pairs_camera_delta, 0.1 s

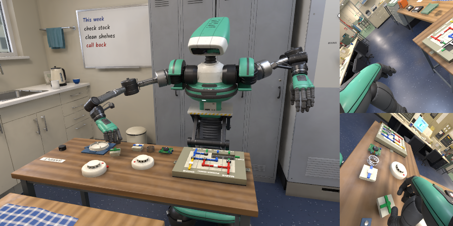R -273 152 1061, 7 96 25, 80 10 -59, 18, tips 17 24 106, 17 70 108, 6 44 74, -9 40 66, -21 39 60. L 553 -32 958, 4 96 27, 27 -27 92, 96, tips 15 12 123, 21 -106 124, 4 -106 125, -13 -107 122, -28 -104 102. Base. Camera 1287, -3 -96 -28

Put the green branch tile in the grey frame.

R: position x=+0 y=+2 z=+0 rotation rx=-0.2 ry=-0.2 rz=+0.1 grip=+1 thumb thumb_x=-1 thumb_y=+0 thumb_z=+0 index index_x=+0 index_y=+0 index_z=+0 middle middle_x=+0 middle_y=+0 middle_z=+0 ring ring_x=+0 ring_y=+0 ring_z=+0 little little_x=+0 little_y=+0 little_z=+0 | L: position x=+0 y=+0 z=+0
